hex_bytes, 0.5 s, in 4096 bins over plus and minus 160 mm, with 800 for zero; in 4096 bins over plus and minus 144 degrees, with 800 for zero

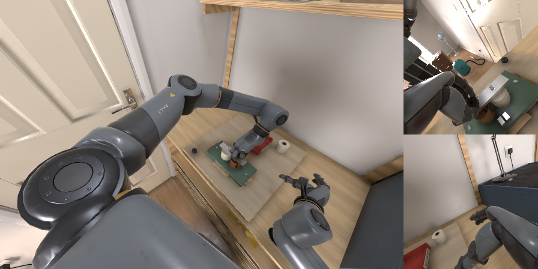R 361 473 217, 6 58 81, 100 0 -7, 96, tips 17 -13 122, 29 106 123, 6 107 125, -13 40 67. L 167 508 347, -1 100 0, 86 1 50, 20, tips 16 -29 123, 25 -66 124, 6 -64 124, -13 -42 57. Base. Camera 638, 0 74 68, 100 0 0

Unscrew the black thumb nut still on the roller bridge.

7FE8037F98008008000008008008008008008008008008008008008007F97FE7FF7FF7FB474F29800800800800800800800800800800800800800800800
